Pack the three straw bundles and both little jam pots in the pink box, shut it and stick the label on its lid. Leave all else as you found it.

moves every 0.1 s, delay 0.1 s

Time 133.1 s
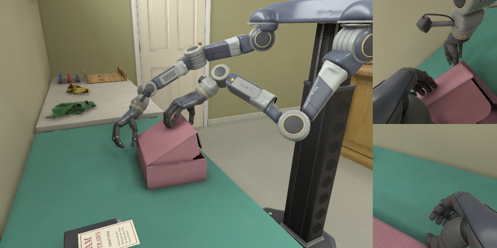C521 R443605478518588456407500462024t515529624i521567625m504567625r488567622l472570610e511534563 L491586477475597492592526528070t514498624i521413625m504413625r487412622l473413610e583574441

L506516500497500511500t503491501
Rt501494501 L507515501497500511500
Rt501493501 L509511502t503491500
L511508502500500500500
Rt502494501 L512505502502500494500t503492500
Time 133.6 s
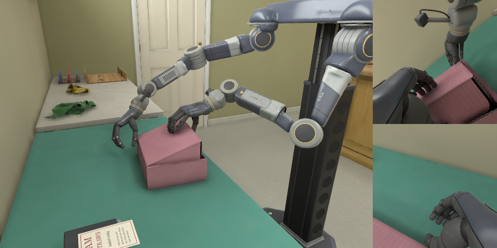C521 R443605478518588457408500462026t515526624i521567625m504567625r488567622l472570610e511534563 L494593478461591488587541527069t514494625i521410625m504410625r487412622l473413610e594580441

L512504502503499489500i500503500m500504500
Rt501500500 L509503502504499485500i500505500m500506500
Rt499503499 L507504502505500483500i500506500m500507500
Rt499504499 L505505501506500482500m500507500
Rt499503500 L503506500506500482500t500497499i500504500m500507500
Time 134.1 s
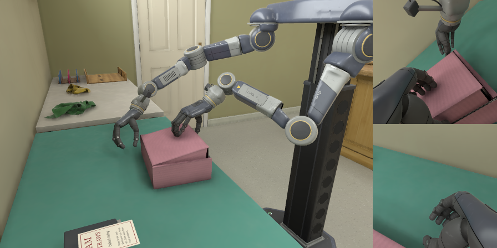C521 R443605478518588456407500462028t516524624i521567625m504567625r488567622l472570610e511534563 L499595479483598494594518529065t517491625i521412625m504409625r488412622l473412610e590578442

L502509500505500482500m500507500
L502511500505500483500t500498499m500508500
L502507500504500490500t499502500i500499500
Lt498505501m500501501
Li500499501
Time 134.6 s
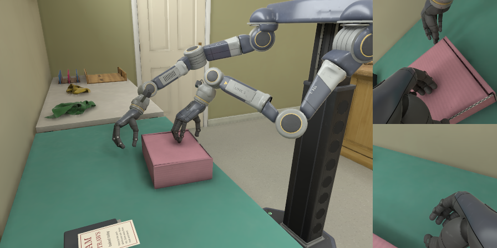C521 R443605478518588456407500462026t515526625i521567625m504567625r488567622l472570610e511534563 L500597480507600503595492530060t516490624i521414625m504417625r488412622l473412610e582573444

Lm500498501
L502505499t500501500
Li501499500m500497500
Lm500496500
R500499499
Lm500496501
Lm500495501
R501500500
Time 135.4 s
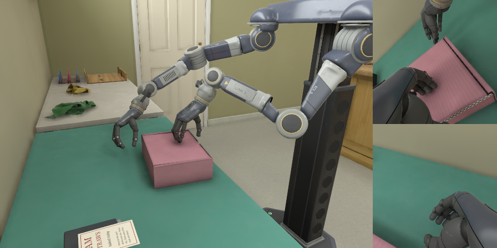C521 R443605478518588456407500462026t515526625i521567625m504567625r488567622l472570610e511534562 L500597480507600503595493530065t515494625i521413625m504415625r488412622l473412609e582573444

hold
R496494502t500505500i500496500m500495500r500496500l500495500 L501496498t500493499i500509500m500504500r500508500l500506500
R487484505500499500500 L501480497499500499500t500489500i500512500m500505500r500512500l500509500
R486477507502495502500t500502500i500498500m500499500 L498471485498499504500t500490500i500506500m500510500l500509499e493494491
R495478509504490504500t500505499i499498500m500499500 L496476465497498510500t500496500i500504500m500505500l500502499
R505482509504486505500t500501500m500499500r500499500 L495487451496497514500t500497500m500504500l500501500
